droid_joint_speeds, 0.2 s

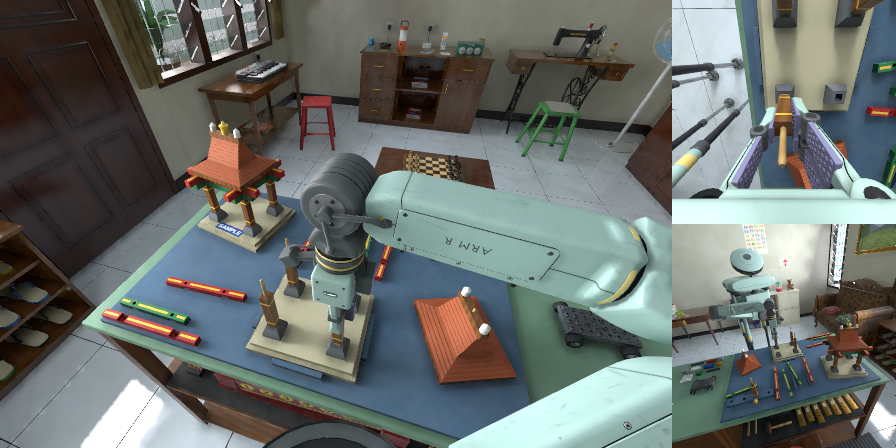R joints 83 107 -65 142 -59 91 -6, 484 -23 147, -1 0 -100, 94 -34 -1, 17. Torso joints 610. Base. Camera 240 -5 567, 75 -4 -66, -6 -100 0

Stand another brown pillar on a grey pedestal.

[0.00, -0.04, -0.12, 0.06, -0.11, -0.06, 0.02, 1.00, 0.000, 0.000, 0.000, 0.00]
